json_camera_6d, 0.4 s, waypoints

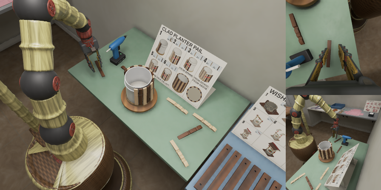R -279 -174 1219, 8 65 75, -84 45 -30, 38. Base. Camera 1001, 0 -55 -83
{"arm": {"position": [-0.279, -0.174, 1.219], "rotation": [0.537, 0.609, -0.584, -0.840, 0.454, -0.299], "gripper": 0.038}, "base": [0.000, 0.000, 0.000]}

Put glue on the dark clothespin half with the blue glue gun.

{"arm": {"position": [-0.275, -0.254, 1.237], "rotation": [0.529, 0.099, -0.843, -0.717, 0.583, -0.382], "gripper": 0.080}, "base": [0.000, 0.000, 0.000]}
